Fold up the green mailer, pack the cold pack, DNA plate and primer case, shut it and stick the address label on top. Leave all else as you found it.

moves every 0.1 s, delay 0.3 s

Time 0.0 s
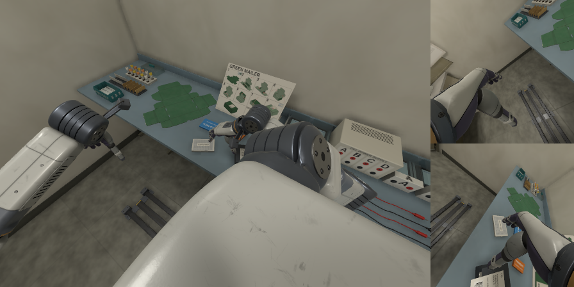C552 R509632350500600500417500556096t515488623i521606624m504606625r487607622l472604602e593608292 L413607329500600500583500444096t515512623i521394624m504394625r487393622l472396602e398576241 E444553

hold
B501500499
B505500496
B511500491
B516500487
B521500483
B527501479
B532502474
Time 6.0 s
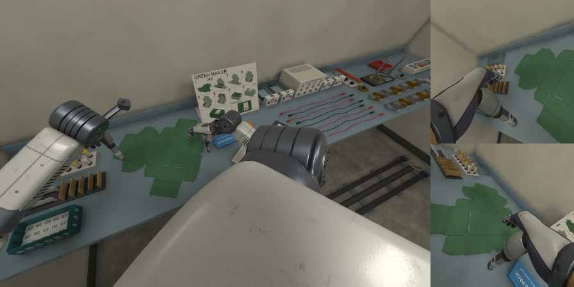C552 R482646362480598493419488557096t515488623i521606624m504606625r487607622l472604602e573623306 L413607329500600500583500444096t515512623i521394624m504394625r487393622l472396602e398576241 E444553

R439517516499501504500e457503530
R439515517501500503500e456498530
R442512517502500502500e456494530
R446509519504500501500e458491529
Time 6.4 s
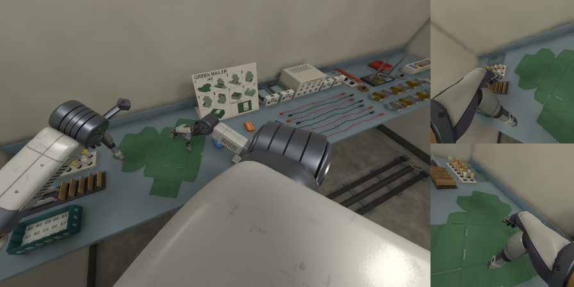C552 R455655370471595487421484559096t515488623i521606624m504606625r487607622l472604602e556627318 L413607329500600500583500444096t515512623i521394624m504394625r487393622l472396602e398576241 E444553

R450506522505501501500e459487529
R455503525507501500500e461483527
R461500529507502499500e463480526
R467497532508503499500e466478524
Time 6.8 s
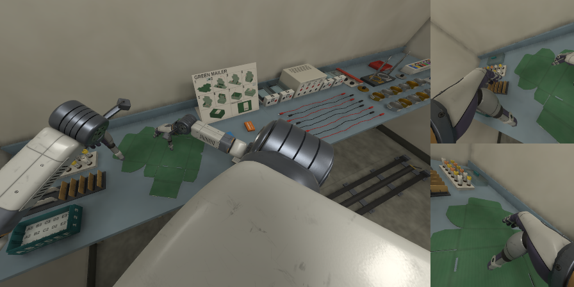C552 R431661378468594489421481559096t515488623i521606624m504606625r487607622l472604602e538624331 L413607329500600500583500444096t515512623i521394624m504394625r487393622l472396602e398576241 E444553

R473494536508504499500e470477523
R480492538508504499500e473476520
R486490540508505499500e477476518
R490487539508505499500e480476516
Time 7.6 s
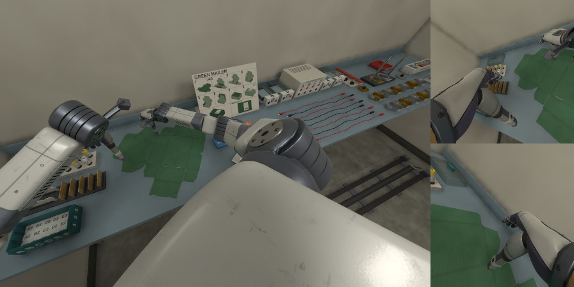C552 R408658405471595510425471560096t515488623i521606624m504606625r487607622l472604602e513606351 L413607329500600500583500444096t515512623i521394624m504394625r487393622l472396602e398576241 E444553

R500489520504503500500e493490505
R501493513503501500500e496493503
R501496507e498496502
R500498502501500500500e499499501
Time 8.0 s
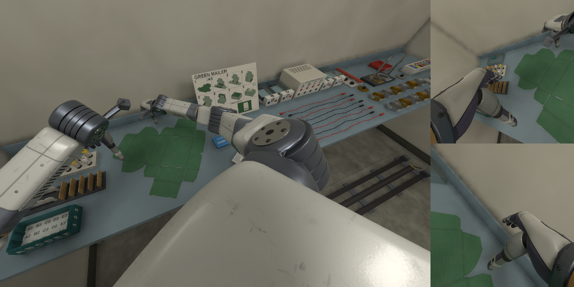C552 R407651420473594521430466562096t515488623i521606624m504606625r487607622l472604602e508599355 L413607329500600500583500444096t515512623i521394624m504394625r487393622l472396602e398576241 E444553

R500500500
hold
hold
Rt500503501i500497501m500496500r500497500l500498501 L495516510503509502500t500497501i500503501m500504500r500504500l500502501
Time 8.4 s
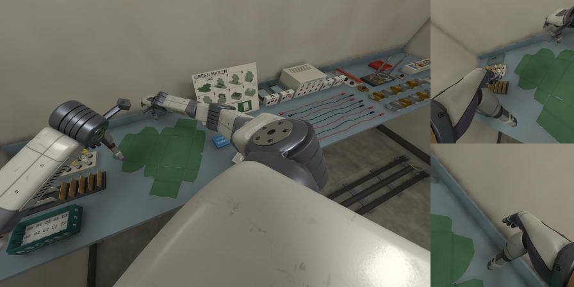C552 R408649424473593524430464562096t515488623i521606624m504606625r487607622l472604602e507597356 L413607329500600500583500443096t515512623i521394624m504394625r487393622l472396602e398576241 E444553

Rt500512501i500488501m500488500r500488500l500491505 L491532521506518504500t500489501i500512501m500512500r500512500l500509505
Rm500488500r500488500l500492504 L487542526507522505500t500488501m500512500r500512500
Rt500512500i500488500m500488500r500489500l501493503 L487542527507522506500t500487500i500512500m500512500r500512500l501507503
Rt500504500i500499500m500499500l501495502 L488542526507521505500t500496500i500501500m500501500r500505500l501505502e502515492
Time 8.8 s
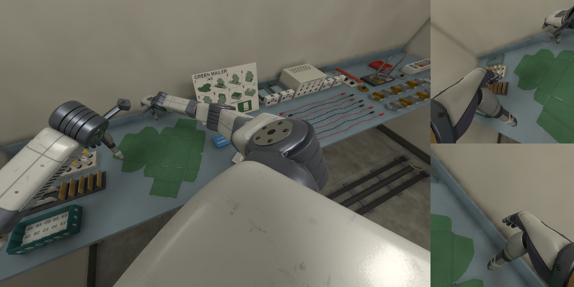C552 R408649424473593524430464562096t515488623i521605624m504606625r487606622l472604603e507597356 L412609330499600501580502440096t515512623i521395624m504394625r488394622l472396603e397577240 E444553

Rt500515501i500493501m500495500r500496500l500498501 L489542524507520505500t500486501i500507501m500505500r500504500l500503501e504515496
Rt500506500i500498500m500498500 L489543523506517504500t500494500i500502500m500502500e507515499
Rt500513500i500493500m500495500 L489545523506515504500t500486500i500507500m500505500e511516504
Rt500494499i500501499m500499500 L489545522505513503500t500505499i500499499m500501500e514514509
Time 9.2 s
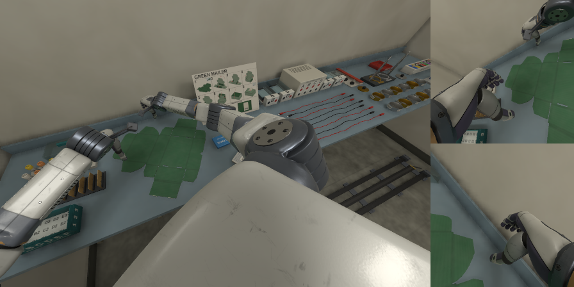C552 R408649424473593524430464562074t515502624i521591626m504592625r488592622l473592608e507597356 L408626342494599511558513419074t515497624i521409626m504408625r488409622l473408608e398584237 E444553

L491543520504512503500e516513512
L494527513503507502500e511508508
R500500500 Lt500504500
hold
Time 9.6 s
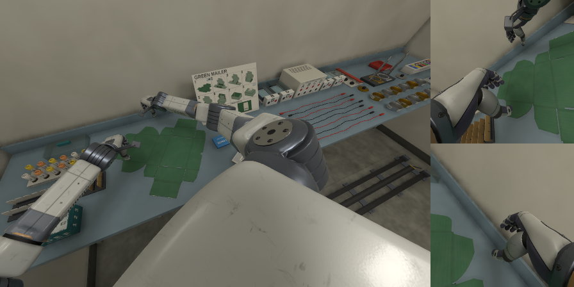C552 R408649424473593524430464562060t515512625i521586626m504589625r488590622l473592608e507597356 L403644351492598520538521410060t515487625i521414626m504411625r488410622l473411609e402590238 E444553

hold
hold
R500503500 L500503500
R500509500e500508500 L500509500e500509500
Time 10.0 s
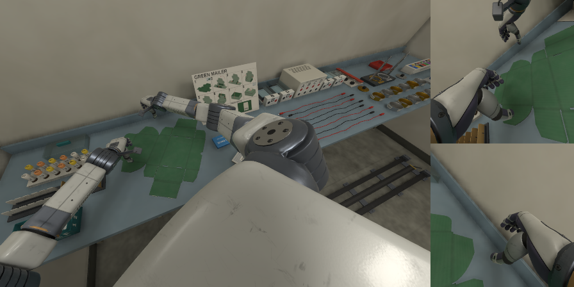C552 R408649424473593524430464562070t515504624i521589625m504589625r488590622l472592608e507597355 L401650355492597523532524408070t515495624i521411625m504411625r488410622l473411609e405592240 E444553

R500517500e500517500 L500517500e500517500
R500524500e499523499 L500524500e501523500
R500527501e498523498 L500526501e502524501
R500525500e498522499 L500525501e502523501
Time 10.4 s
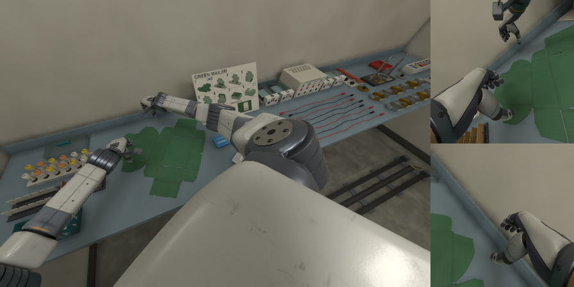C552 R408650424473593524430464562070t515504624i521589625m504589625r488590622l472592608e506597355 L401651355492597523532524408070t515496624i521411625m504411625r488410622l473411609e405592240 E444553

R499521500e499521500 L500522500e500521500
R500519500e500521501 L500520499e499521499
R500519500e501521501 L500519499e499521499
R500515500e503520502 L499515500e497518499
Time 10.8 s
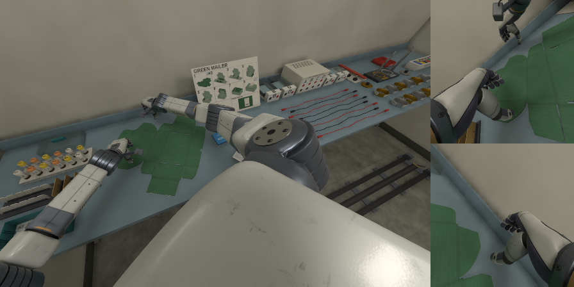C552 R408651424473593524430464562070t515504624i521589625m504589625r488590622l472592608e506599355 L402652355492597523532524408070t515496624i521411625m504411625r488410622l473411609e406594240 E444553

R500508500 Le497510500
hold
L501499500
hold
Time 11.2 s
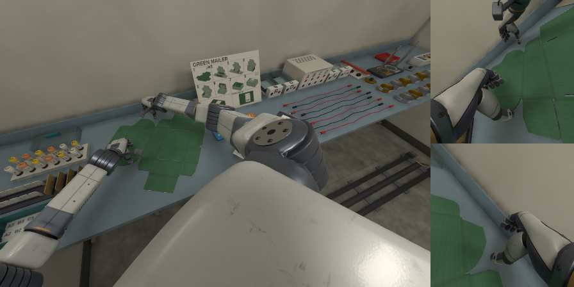C552 R408650424473593524430464562070t515504624i521589625m504589625r488590622l472592608e506597355 L401651355492597523532524408070t515496624i521411625m504411625r488410622l473411609e405592240 E444553

hold
hold
R499508500 L500507500
R499514500500501500500 L499514500
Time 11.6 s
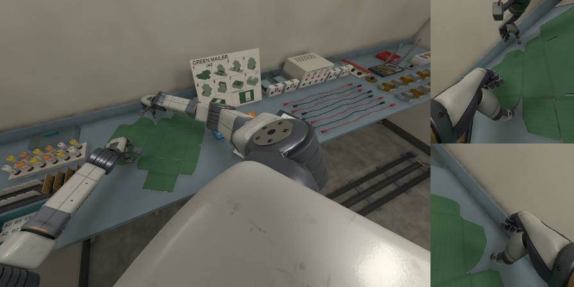C552 R408649424473593524430464562070t515504624i521589625m504589625r488590622l472592608e507597356 L401650355492597523532524408070t515496624i521411625m504411625r488410622l473411609e405592240 E444553

R499518499 L499518501
R499517500 L499517501
R500511500 L500512500
hold
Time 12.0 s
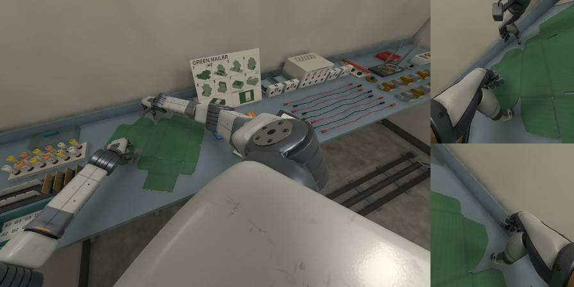C552 R407651424473593524430464562070t515504624i521589625m504589625r488590622l472592608e505598355 L401652355492597523532524408070t515496624i521411625m504411625r488410622l473411609e406593241 E444553

hold
L498512501500500500500
Rt502496501 Lt503502500
hold
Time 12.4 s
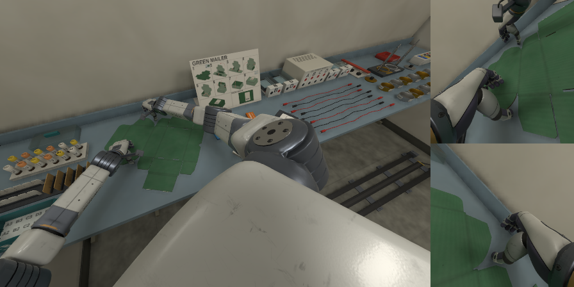C552 R407654425473593524431464563067t514507624i521589625m504589625r488590622l472592608e502598355 L401655356492597523531524408069t513494624i521411625m504411625r488410622l473411609e407594243 E444553

R500510498500500500500 L499510504
R502508491t502495500 L503508511t504503501
R503505485t503493500 L506506516
R504503484t504491500 L509504517
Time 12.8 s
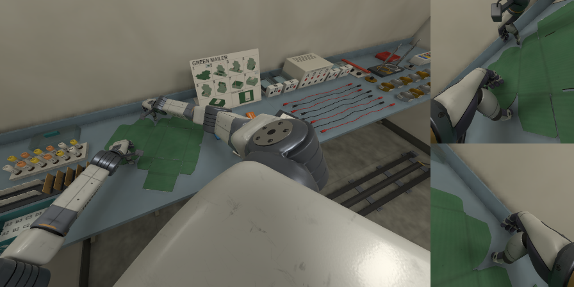C552 R407654425474593524431464563067t514507625i521589625m504589625r488590622l472592608e503598355 L401655356493597522531523408068t514494624i521411625m504411625r488410622l473411609e407593243 E444553

R503502485t504491499 L501503513t508497501
R501503488499501499500t503492499 L486503505502500500500t507496501
R501503489498502498500t502493499 L474503499502501500500t505495501
R502503489498502498500 L471503496t501495500
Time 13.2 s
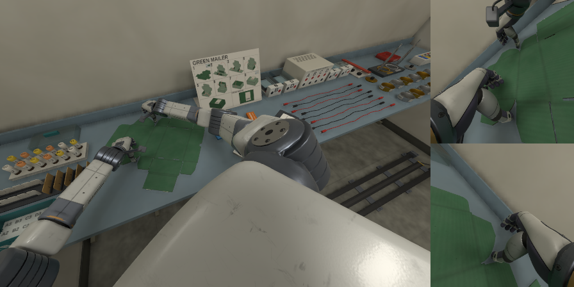C552 R408654419474593524431464563067t515507625i521589625m504589625r488590622l472592608e509602354 L403655360493597521531523408074t512500624i521411625m504411625r488410622l473411609e411592247 E444553

R506504488498501498500t501496499 L474503496501501501500t498495500
R509504487498501498500t501496499 L480503497t496496500
R513504486498502498500t500496500 L484503497t495497500
R515503484498502498500t500496500 L487503497500501500500t495498500
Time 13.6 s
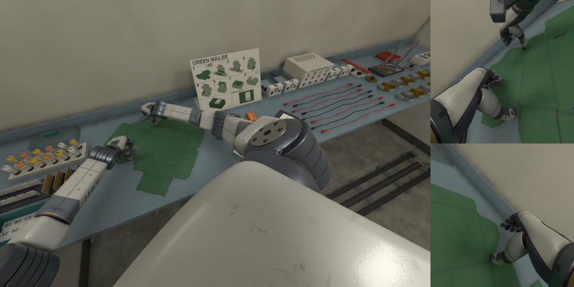C552 R409654414476594523431467565072t516503624i521589625m504589625r488590622l472592608e512604353 L396654360493597523530524408071t521497625i521411625m504411625r488410622l473411609e410591248 E444553

R518504483497502498500e522502501 L489503497500502500500t495499500
R521504482498501498500 L493503497t495501500
R524504481498501497500t500497500 L498503497
R527504479498502497500 L502503496500501501500t496503499
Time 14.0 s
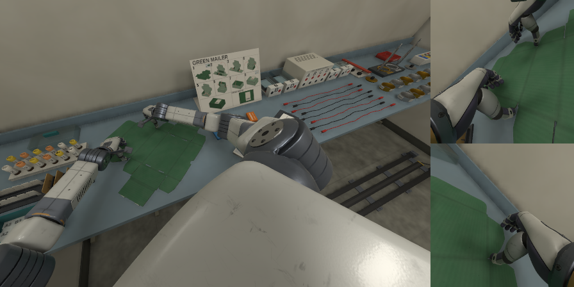C552 R413654409478595521432470567071t516503624i521589625m504589625r488590622l472592608e518606352 L391655359493597523529524407068t519494625i521411625m504411625r488410622l473411609e409590247 E444553

R530504477498502498500 L506503496500502501500t496504499e494500494
R533504475 L510503496t497505499
R536504474499501500500t499496499 L513502496500501500500t499506500
R538504473 L518502495t501506500
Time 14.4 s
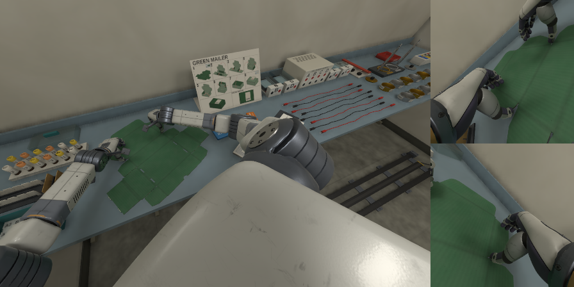C552 R422655401482597519432474569070t516504625i521589625m504589625r488590622l472592608e528607352 L389655358494597523528524407066t515491625i521411625m504411625r488410622l473411609e408590246 E444553

R541503471500501499500e542491496 L522502495500501500500t503506500
R543503470500502499500t498495499e543487496 L526503495500502500500t504505500
R545503469t498495500 L529503495t504504500
R546502468500501500500 L533503494t505503500
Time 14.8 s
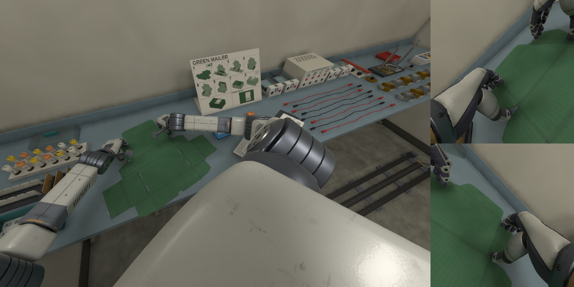C552 R437655389483597517434476571069t516505624i521589625m504589625r488590622l472592608e544606351 L395655356494597523526524406069t511494624i521411625m504411625r488410622l473410609e406590243 E444553

R538502473500501500500 L527502494501501499500t505503501
R521503485 L515502497t505503501
Rt500497500 L504503499500500500500
Lt503501500
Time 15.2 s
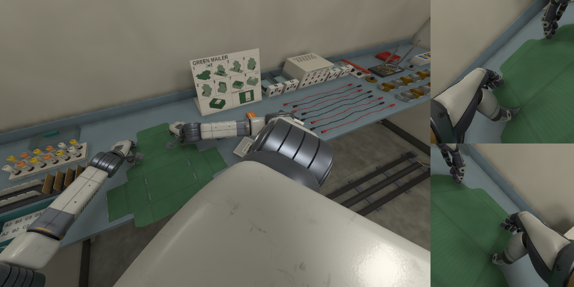C552 R455655376483597518435476572070t515504624i521589625m504589625r488590622l472592608e561600349 L406655354494597523524524406071t513496624i521411625m504411625r488410622l473410609e406594240 E444553

hold
E502500
Lt502501500 E517500
Rt501498499 L500503501 E545499
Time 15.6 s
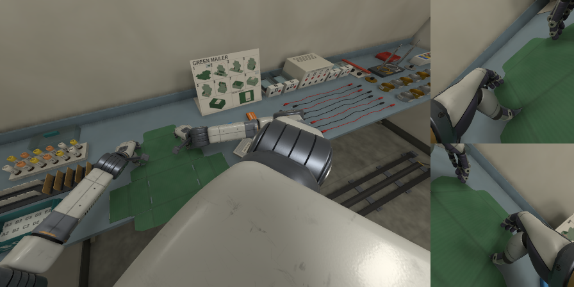C552 R460655373484597518435476572071t514503624i521589625m504589625r488590622l472592608e566598348 L410655353494597523523524406072t515497625i521411625m504411625r488410622l473410609e406595239 E444553

Lt502500500 E579498
E610498
Rt502498500 E631498
Lt502499500 E638498
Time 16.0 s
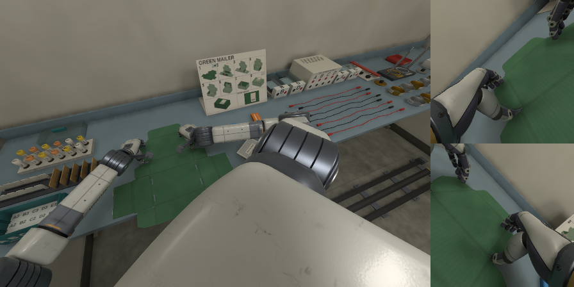C552 R469655375485597519440476577071t514504624i521589625m504589625r488590622l472592608e573598343 L417655359496597523517524404072t515497625i521411625m504411625r488410622l473410609e406595245 E448553

E630497
Lt502498500 E608498
Rt502499500 E574498
Rt502499501
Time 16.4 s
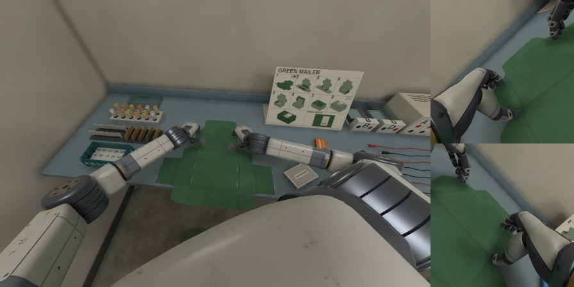C552 R541655373496597524485476596071t514504624i521589625m504589625r488590622l472592608e616598294 L488655384508597522468524408072t515497624i521411625m504411625r488410622l473410609e423595290 E477553

Lt501498500
Lt501498500
Lt501498500
Lt501498500
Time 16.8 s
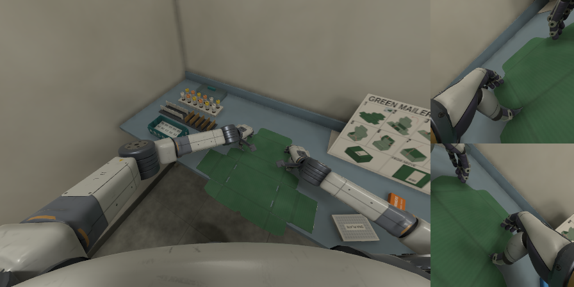C551 R587655349505597524521476595070t514504624i521589625m504589625r488590622l472592608e629598249 L542655378515597518437524426071t516497624i521411625m504411625r488410622l473410609e447596314 E498552

hold
Lt500498500
hold
R499503502t503499499 L498503501 B500499499
R497503503500499500500 L497503501t500498501 B500499497
R496503504 L495502502500499500500 B500500495
R494502504500499500500 L493503503500498500500 B500501494
R492502505500499500500 L491503503 B500500492
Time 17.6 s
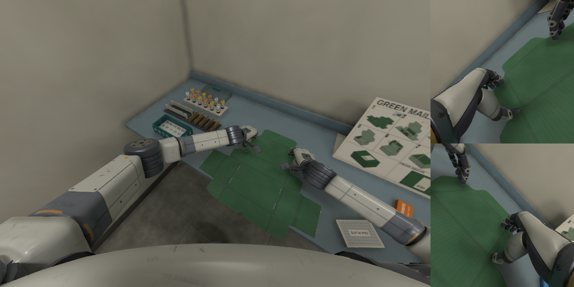C551 R591655346506597523524476594070t515504625i521589625m504589625r488590622l472592608e629598244 L546655377516597518435524428070t516495624i521411625m504411625r488410622l473410609e450596316 E500552

R491502506501498500500t501500501 L489503503501498499500t500499500 B500500491
R491502507501498500500 L488503504501497499500 B500500490
R489502508500497500500 L486503504500497500500 B501500488
R487502509500497500500 L485503505500497500500e489500500 B500500487
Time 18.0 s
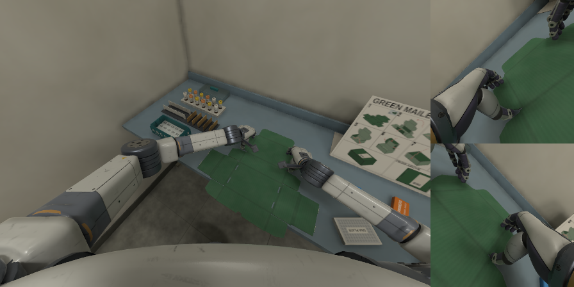C551 R589655347506597523522476595070t516504624i521589625m504589625r488590622l472592608e628600246 L544655377516597517436523427069t515495625i521411625m504411625r488410622l473410609e448596316 E500552

R487502510500497500500t500500501 L484503505500497500500e487500500 B499500485
R485503509500497500500t500501500 L481503504500496500500t500499500e486502498 B500500484
R484503510500497500500 L480503505500496500500e485503497 B501500483
R483503511500496500500 L479503505501496500500e483503497 B500500482
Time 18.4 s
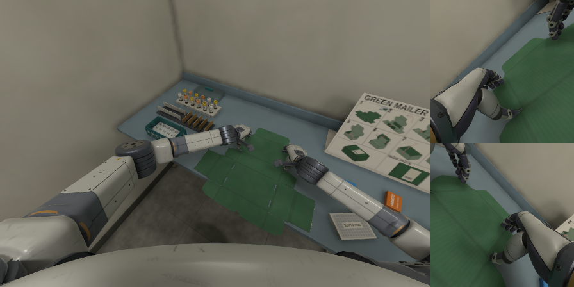C551 R584655350505597523519476595071t516503625i521589625m504589625r488590622l472592608e626603248 L538655379515597518439524425070t515496625i521411625m504411625r488410622l473410609e443596316 E500552

R482502512501496500500t499500500 L478503505501496500500 B499500481
R481502511501496500500 L476503504500496500500t500499500 B500500480
R480502512500495500500 L475503504500495500500 B501500479
R479503513500495500500 L474503505500495499500t501501500 B500500478
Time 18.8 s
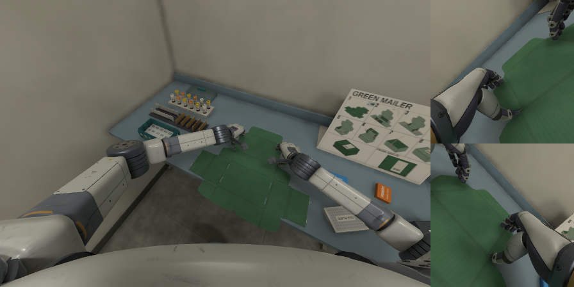C551 R578655354503597523514477596070t516504624i521589625m504589625r488590622l472592608e623606253 L531655380514597519442524422070t515496624i521411625m504411625r488410622l473410609e437597315 E500552

R478502512500495500500e489506515 L473503504500495499500 B499500477
R477502511500495500500e488506515 L473503503501495500500 B500500477
R476502511501495500500e487507514 L473503502501495500500 B501500477
R476502512501495500500t499499499 L472503502500495500500 B500500476
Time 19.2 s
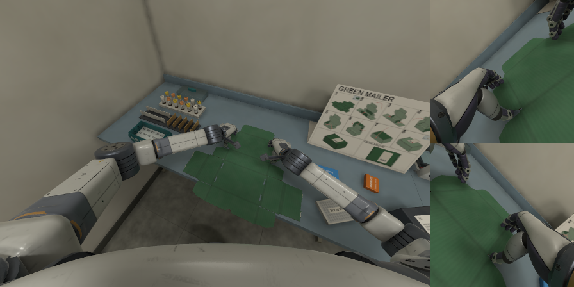C551 R569655359502597524508476597070t516504625i521589625m504589625r488590622l472592608e618610258 L521655382513597520448524418070t515496624i521411625m504411625r488410622l473410609e430597314 E500552

R475502511500495500500 L471503502500495500500 B500500475
R475502510500495500500 L471503501500494500500 B500500475
R475502510501495500500 L471503501500494500500 B500500475
R475501509501495500500 L471503499500495500500e480500491 B500500476
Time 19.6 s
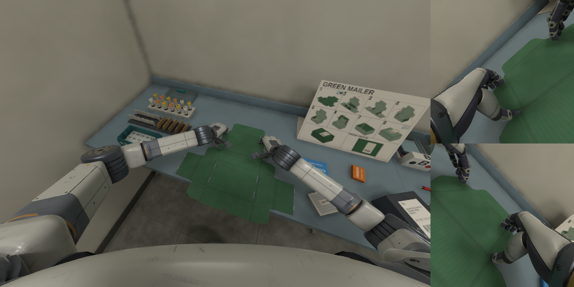C551 R559655364500597524501476597070t515504624i521589625m504589625r488590622l472592608e613613264 L509655383512597521453524415070t515496624i521411625m504411625r488410622l473410609e422598311 E500552

R475502509500494500500 L471503499501495500500e480499491 B500500476
R475502509500494500500t499499501 L471503499501494500500t502499500 B500500475
R475502508500495500500 L472503499500494500500 B500500476
R475502507500495500500 L472503498500495500500t502499501 B500500476
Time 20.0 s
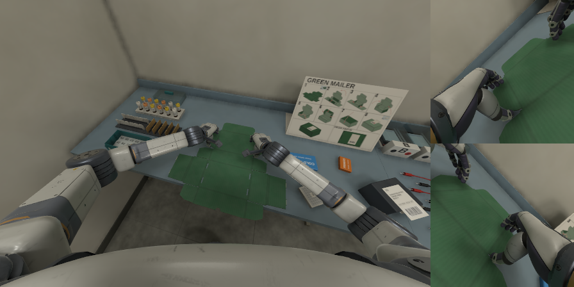C551 R549656367498597524495476597070t515505624i521589625m504589625r488590622l472592608e607616270 L498655383510597521460523412070t514496624i521411625m504411625r488410622l473410609e414598308 E500552

R476502507500495500500 L473503497500495500500 B500500477
R477502506501495500500 L473503497501495500500 B500500478
R477502506501496500500t498499500 L474503497501495500500t502499500 B500500478
R478502505500496500500 L475503496500495500500 B500500478
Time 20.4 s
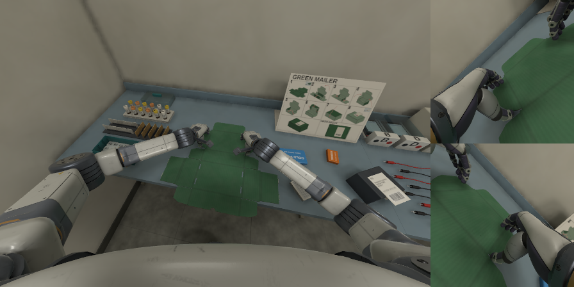C551 R538655371496597523487476596070t515505625i521589625m504589625r488590622l472592608e601617276 L486655383508597522466524409070t515496624i521411625m504411625r488410622l473410609e406598304 E500552

R479502505500496500500 L477503496500496500500e485497490 B500500480
R480502504500496500500 L478503497501496499500e486497490 B500500481
R481502504500496500500 L479503496501496500500 B500500481
R482502503501496500500t499499499e491499509 L480503496500496500500 B500500482
